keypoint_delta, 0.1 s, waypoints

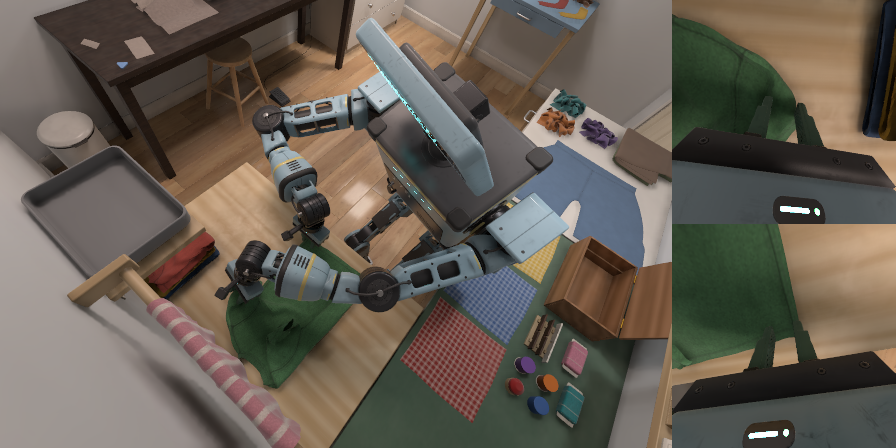R 39 916 420, 1 100 -1, -75 1 66, 26. L -166 915 236, -31 94 -18, -61 -4 79, 32. Base. Camera 1709, 12 87 47, 99 -14 0

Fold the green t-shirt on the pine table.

R497517502499500499499500499 L500518501497498500494498498 B500500500
